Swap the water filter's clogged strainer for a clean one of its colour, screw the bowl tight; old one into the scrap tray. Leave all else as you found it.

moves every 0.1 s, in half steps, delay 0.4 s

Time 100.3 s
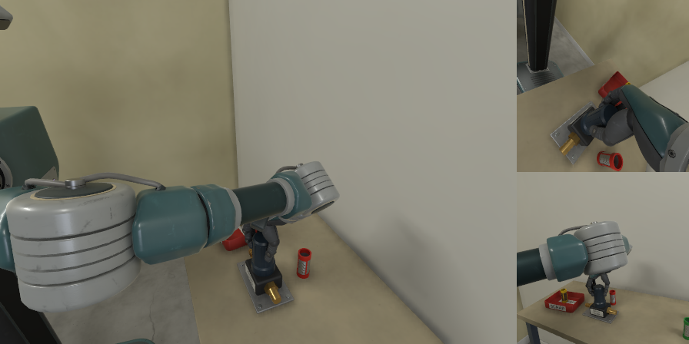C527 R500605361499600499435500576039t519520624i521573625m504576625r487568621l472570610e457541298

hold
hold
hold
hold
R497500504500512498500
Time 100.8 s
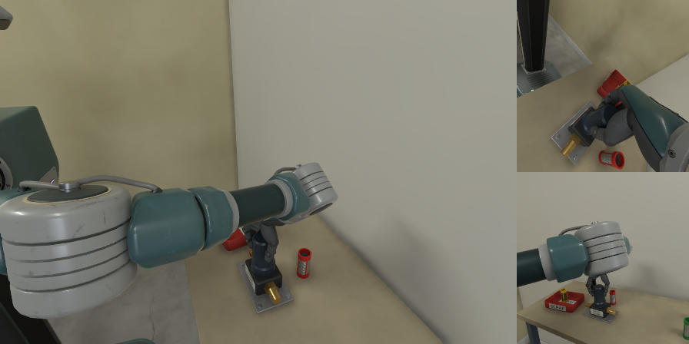C527 R500605361499600499437500577039t518520624i521572625m504575625r487567621l472570610e456541297

R497500504503520496500t506540485m501484495
R497498504503524496500
R497498504502522498500
R499500506500518500500
R498500502500498500500i498480494r501493498
hold
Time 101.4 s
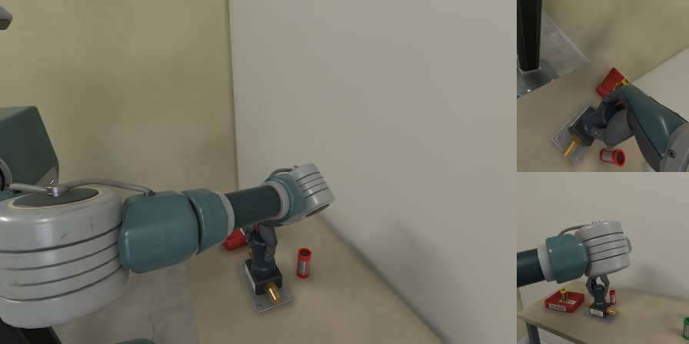C527 R500605361500600500443500582039t515519624i521572625m505576625r487569622l472570610e455540294

Rt512541485
hold
hold
R497498504500512500500
R497498504500518500500
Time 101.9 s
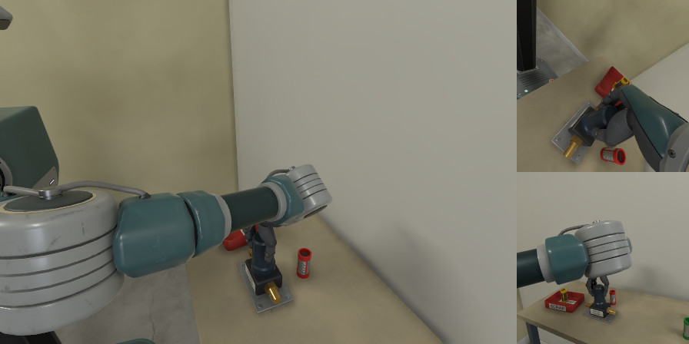C527 R500605361500600500444500583040t515519624i521571625m505575625r487568621l472570610e455540294

R497498504500524500500
R497498504500524500500
R498498502500494500500t514542484i498481494m499484495r501493498
hold
Rt516542484
hold
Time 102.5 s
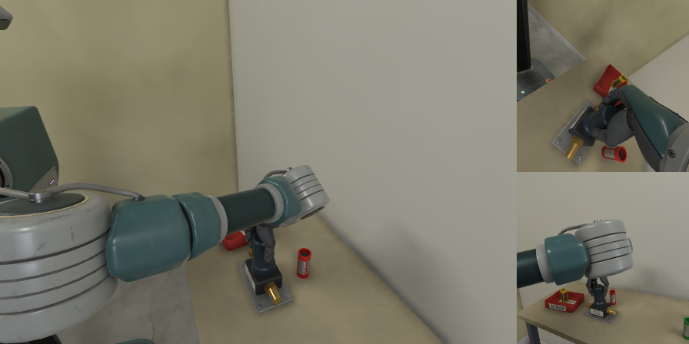C527 R499605361500600499452500587040t512519624i522570625m506576625r488570622l472570610e453540291

hold
Rt507523495i499491498m500492498r500497499
Rt499500500i500500501m500499500r500499500
Rt500499500i500501500m500501500r500501500l500501500
Rt501499500i500501500m500501500r500502500l500502500
Rt501499500i500502500m500502500r500503500l500503500
Rt501498500i500503500m500503500r500503500l500504500
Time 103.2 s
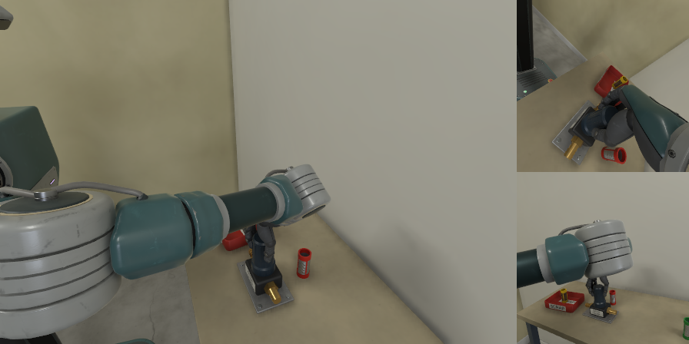C527 R499605361500600499446501584041t513517625i522571626m505576625r487569621l472570610e454540293

Rt501492499i499509499m500508499r500510500l500510500
Rt501490500i499513500m500512500r500514500l500516499
Rr500513500l501511500
Rt501497500i500506500m499504500
Rm499499500l500502500
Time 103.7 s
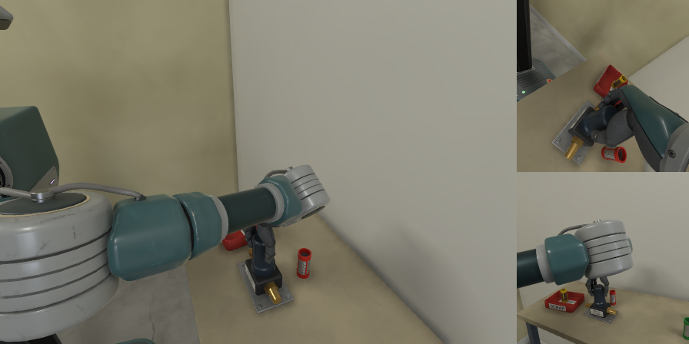C527 R500605361500600500448500585051t514513624i522576626m505581625r487575622l472576610e454540292

hold
hold
hold
hold
R498498502
R498484502
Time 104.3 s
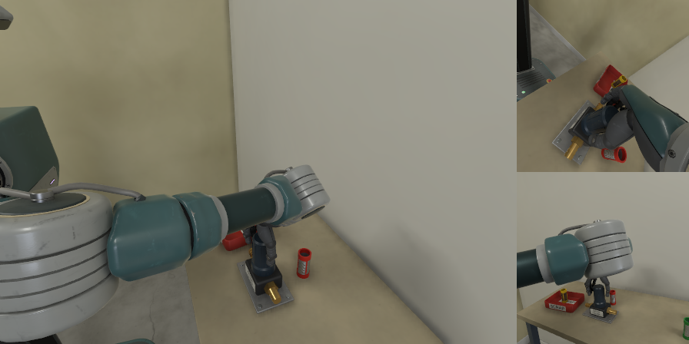C527 R500605361500600500448500585067t515506624i521587625m504588625r487588622l472589609e454540292

R498462502
R494436501501500494500
R490418501502500488500
R484416498505500479500
R480430497508500471500
R476446497509498465500
R476458497510498461500
R476464497510500461500
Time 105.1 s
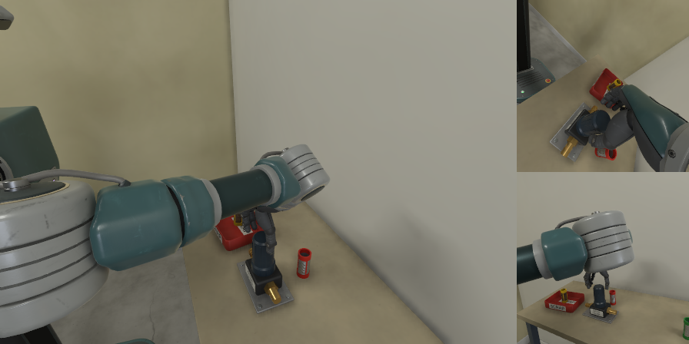C527 R499592361505600501448502585067t515506624i521587625m504588625r487588622l472589609e450533288

R476468497509500463500e455494449
R478472497509500467500e458496456
R480476499508500471500
R484480500507500477500
R488486500505500482500
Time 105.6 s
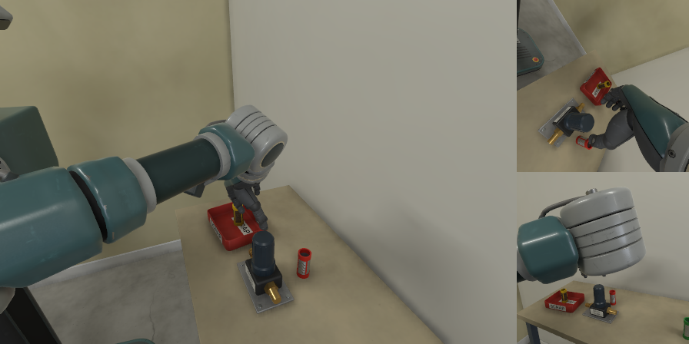C527 R495579360536593508450512586067t515506624i521587625m504588625r487588622l472589609e439530274

R490492499501500490500
R494496501
R498498502500500498500
R498498502
hold
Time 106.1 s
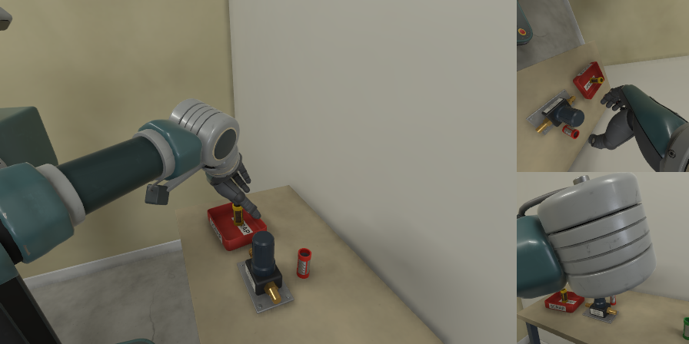C527 R492574360555583513453517587067t515506624i521587625m504588625r487588622l472589609e433530268

hold
hold
hold
hold
hold
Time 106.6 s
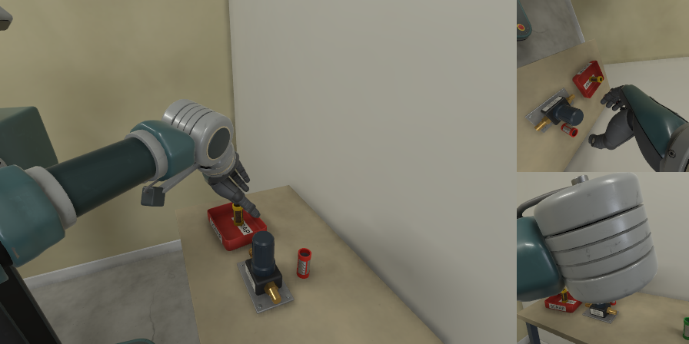C527 R492574359556582513453518587067t515506624i521587625m504588625r487588622l472589609e432530267

hold
hold
hold
hold
hold
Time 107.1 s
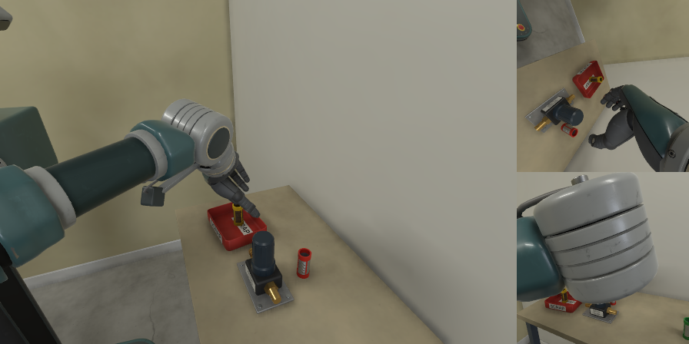C527 R492574359556582513453518587067t515506624i521587625m504588625r487588622l472589609e433530267

hold
hold
hold
hold
hold
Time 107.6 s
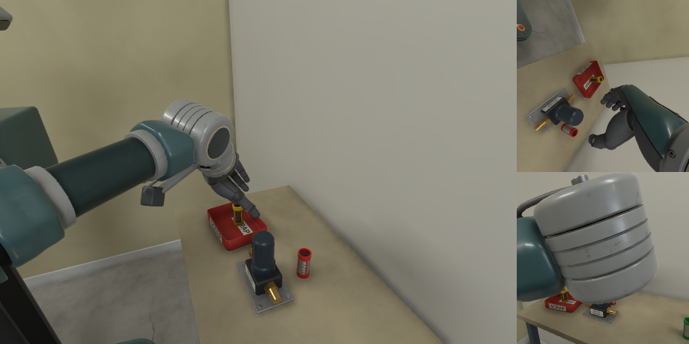C527 R492574359556582513453518587067t515506624i521587625m504588625r487588622l472589609e433530267

done
